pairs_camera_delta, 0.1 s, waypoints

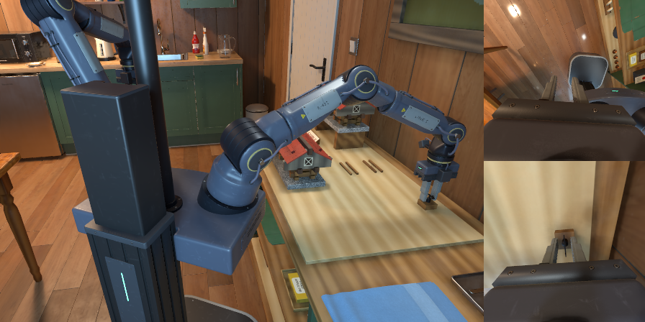R 591 112 1022, 1 90 45, 99 -8 13, 25. L -386 -217 1189, 1 90 44, 93 15 -33, 29. Base. Camera 610, -1 -90 -44

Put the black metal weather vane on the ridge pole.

R: position x=+0 y=+4 z=+0 rotation rx=+0.0 ry=+0.0 rz=-0.1 | L: position x=-1 y=+0 z=+0 rotation rx=+0.1 ry=+0.6 rz=+0.3 | base forward=+0 left=+0 turn_left=+0.0
